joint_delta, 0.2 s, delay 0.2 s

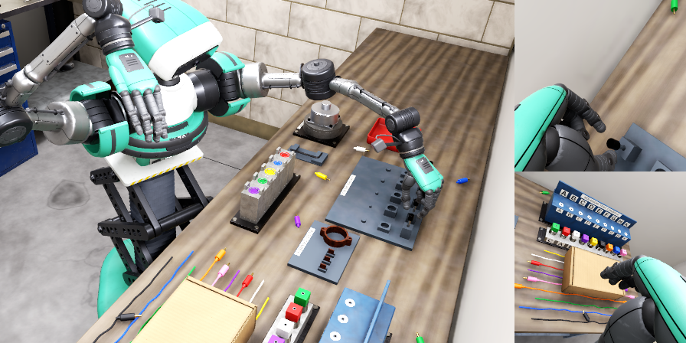R joints 153 58 -80 98 -81 109 -138, 430 -253 1239, 0 0 -100, 100 0 0, 96, tips 15 -12 123, 21 106 124, 4 106 125, -13 107 122, -28 104 102. L joints 124 34 -108 50 97 -59 15, 754 288 977, 0 0 -100, -100 3 0, 13, tips 15 -27 124, 15 -67 125, 6 -43 74, -10 -40 66, -22 -39 59. Torso joints 152. Base. Camera 1217 -673 1744, -60 56 -57, 64 76 7

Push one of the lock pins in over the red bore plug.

Rt500500500 L490511498522488517521494t500496500i500504500m500500500r500500499l500500500 B500500500
